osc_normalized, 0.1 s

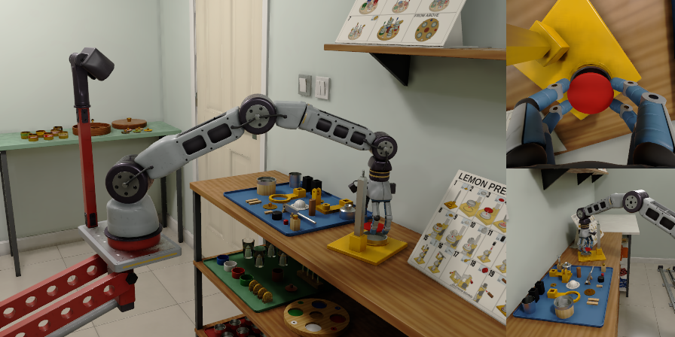R 906 -433 884, 0 1 -100, 49 87 0, 57, tips 19 -37 147, 18 36 146, -18 37 146, -18 -37 147. Base. Camera -233 -1365 1449, 57 78 -26, 81 -58 1

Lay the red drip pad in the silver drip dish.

[0.000, -0.001, -0.009, 0.000, 0.000, 0.000, 0.33, 0.000, 0.000, 0.000, 0.000, 0.000, 0.000, 0.000, 0.000, 0.000, 0.000, 0.000, 0.000, 0.000, 0.000, 0.000]
